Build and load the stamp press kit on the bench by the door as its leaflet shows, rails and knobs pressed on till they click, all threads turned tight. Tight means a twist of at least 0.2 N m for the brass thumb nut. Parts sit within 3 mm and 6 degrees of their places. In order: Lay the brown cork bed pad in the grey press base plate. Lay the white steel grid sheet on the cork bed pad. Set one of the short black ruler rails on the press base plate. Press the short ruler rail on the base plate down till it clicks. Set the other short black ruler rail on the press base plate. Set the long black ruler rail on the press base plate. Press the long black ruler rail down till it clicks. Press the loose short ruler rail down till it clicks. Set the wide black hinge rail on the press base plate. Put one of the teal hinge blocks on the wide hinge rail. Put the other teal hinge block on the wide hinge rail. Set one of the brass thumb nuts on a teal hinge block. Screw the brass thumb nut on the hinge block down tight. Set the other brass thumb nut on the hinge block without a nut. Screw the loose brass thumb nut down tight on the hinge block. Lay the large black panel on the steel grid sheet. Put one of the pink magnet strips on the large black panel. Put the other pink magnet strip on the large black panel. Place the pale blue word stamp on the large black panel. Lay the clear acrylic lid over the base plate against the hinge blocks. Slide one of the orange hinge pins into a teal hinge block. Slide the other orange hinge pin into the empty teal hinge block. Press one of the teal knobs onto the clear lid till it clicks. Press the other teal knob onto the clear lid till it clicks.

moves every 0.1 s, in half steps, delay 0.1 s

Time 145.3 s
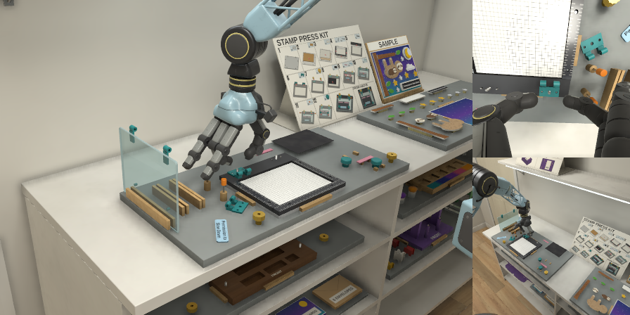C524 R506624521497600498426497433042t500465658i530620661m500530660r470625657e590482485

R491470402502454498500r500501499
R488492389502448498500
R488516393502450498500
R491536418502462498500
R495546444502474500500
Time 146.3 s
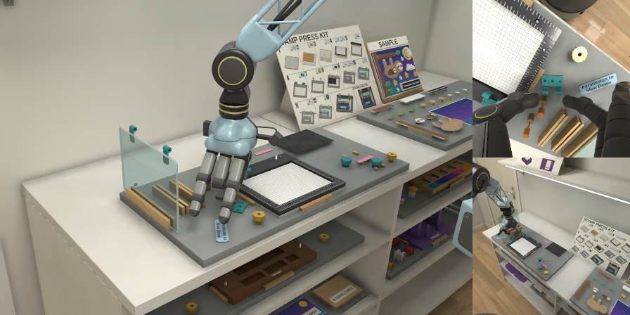C524 R503628491499600500466500406039t500468658i530620661m500530660r470625657e585479477

hold
hold
R498510498500498500500
R498518498
R498524498
R498520500
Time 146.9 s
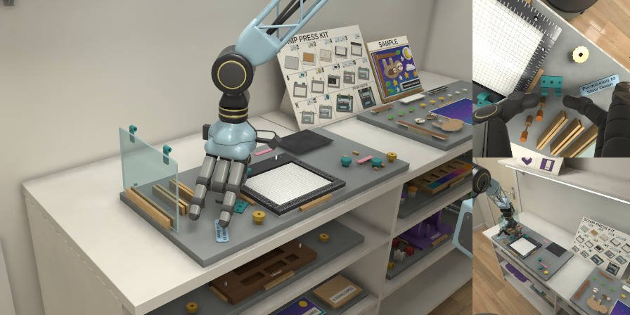C524 R502630490499600500467500406039t500468658i530620661m500530660r470625657e584480477

R500512500
hold
hold
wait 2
Rt500502499m500499500
Rt500505499m500495500
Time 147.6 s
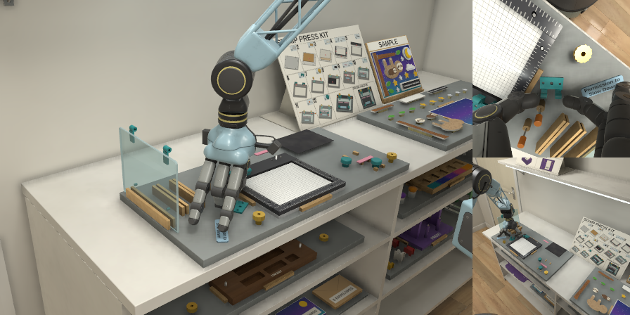C524 R502633490499600500467500406039t500468658i530620661m500530660r470625657e583482478

Rt500505500
Rm500495500
Rt500503500m500495500
Rt500499499m500498499r500499501
Rt500500499i500502498m500497499r500495505
Rt500501498i500499500m500496498r500493506
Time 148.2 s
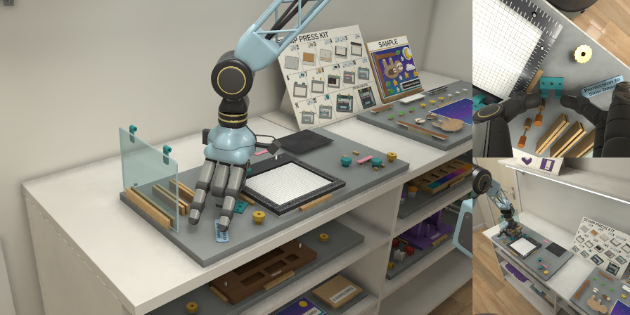C524 R502633490499600500467500406031t500471658i530620661m500526661r470625657e583482478

Rt500502499i500499501r500493506
Rr500495504
Ri500502499r500495503
Rr500496503
R500498500r500496503
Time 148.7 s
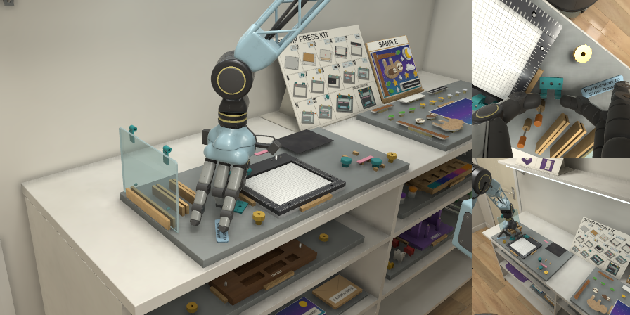C524 R502633490499600500467500406031t500471658i530617664m500525660r470617663e583482478

R500494500i500499501r500496503
R506484497500504500500
R517472494500514500500
R536464485500532500500
R561460476500554500500
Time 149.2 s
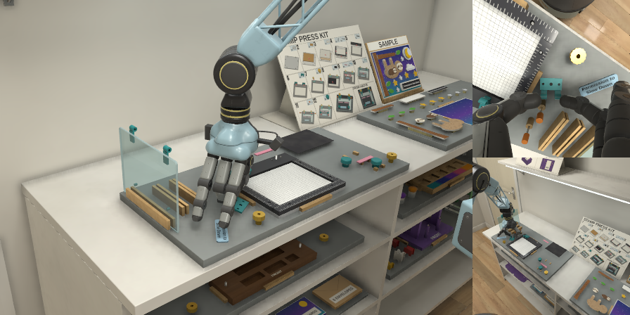C524 R504629489499600500461500408028t500471657i530616664m500523659r470611668e585479476

R582466465500574500500t500502500m500498500
R596474461500586500500t500501500i500509492m500500501r500514489
R567488473500562498500t500504501m500497502
R529496490t500505500m500496501
R502502500
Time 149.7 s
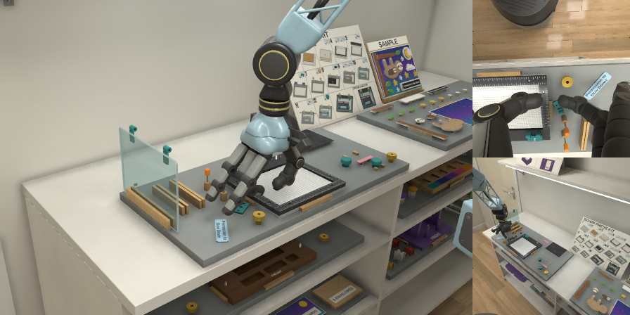C524 R522623482499600501418499443023t500474658i530621661m500521660r470622659e593464463

Rt500505500m500495500
R500498498500500500500m500495500
R500500500t500503500i500503497m500495500
Rt500504500m500495500
R500500500t500504500m500495500
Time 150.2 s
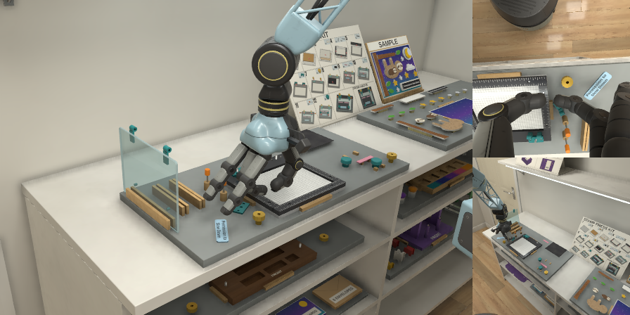C524 R522623482499600501418500443011t500479658i530621660m500514660r470624657e593464463

Rt500504500m500495500
Rt500505500m500495500
Rt500505500
Rt500505500
Rt500505500
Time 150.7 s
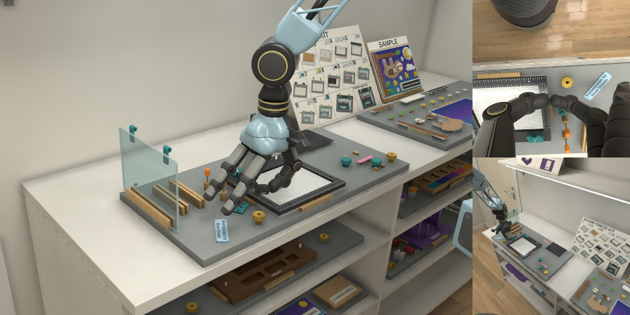C524 R522623482499600500418500443000t500485658i530621660m500507660r470624657e593464463

Rt500505500
Rt500501498i500505496m500497498r500499501
R498498502500496500500t500498499m500500499
R492498503500488500500t500489501m500509500r500499500
R481500509500474500500t500483500i500501499m500519500r500501499
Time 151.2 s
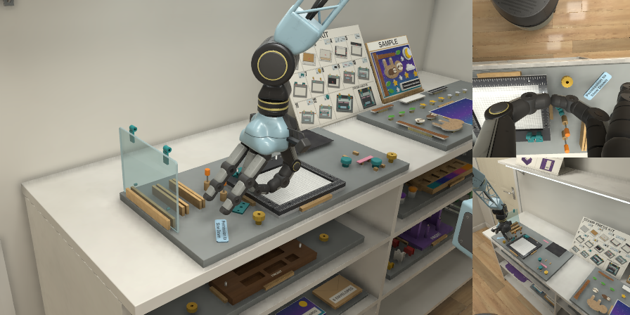C524 R521623482499600501419500441000t500487658i530624657m500508660r470624658e593464463

R467502512500458500500t500482500m500521500
R456502518500446500500t500487500
R449500523500436500500
R449504523500434500500
R450508523500438500500t500499500
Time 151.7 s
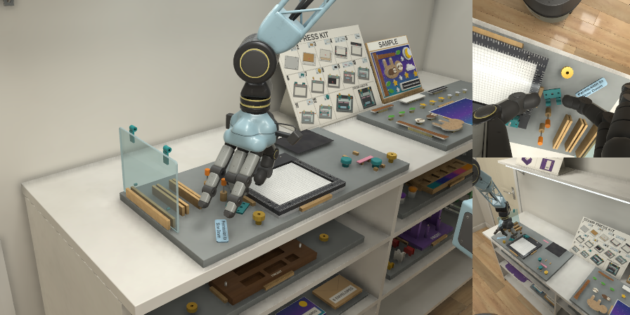C524 R512623486500600500451500413038t500469659i530625657m500530660r470625656e591470470

R460514515500450502500
R471518512500464502500
R485520506500478502500
R492518503
R498512500500498500500
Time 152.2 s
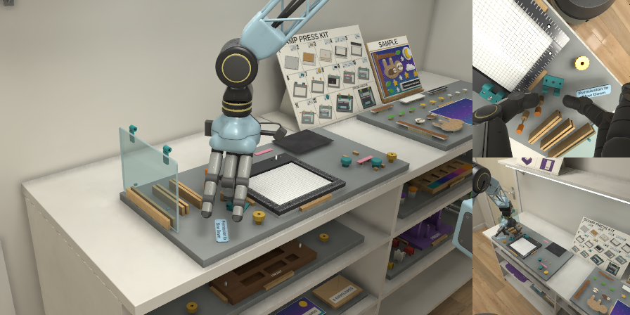C524 R504627490499600500483500401039t500468658i530625657m500530660r470625656e588478478

hold
hold
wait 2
R500496500500508500500t500502499m500499499
R498494500500516500500m500499500
R496494501500522500500m500499500
